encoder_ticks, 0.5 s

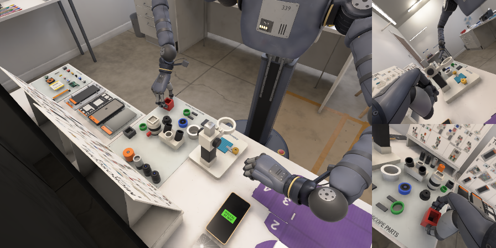R joints 37 85 -81 123 18 -30 79, 401 -324 36, -1 17 -98, 100 4 0, 35, tips 15 21 124, 24 70 125, 6 71 125, -10 40 63, -21 39 56. L joints 60 36 -62 55 132 -86 -95, 571 167 147, -11 -49 -87, 18 85 -50, 0, tips 21 -44 80, 18 -47 124, 6 -44 74, -10 -40 66, -22 -39 60. Torso joints 741. Base. Camera 942 232 754, -50 -42 -75, -59 80 -5
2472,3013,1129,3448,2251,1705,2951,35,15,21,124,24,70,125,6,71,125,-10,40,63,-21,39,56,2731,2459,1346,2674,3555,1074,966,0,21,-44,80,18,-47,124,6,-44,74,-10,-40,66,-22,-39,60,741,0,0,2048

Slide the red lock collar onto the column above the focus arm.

2591,2977,1137,3530,2382,1552,2897,20,16,38,120,23,61,123,6,63,123,-10,41,57,-21,41,52,2732,2458,1345,2671,3555,1073,965,0,22,-45,81,17,-48,125,6,-43,74,-10,-40,66,-22,-39,60,741,0,0,2048
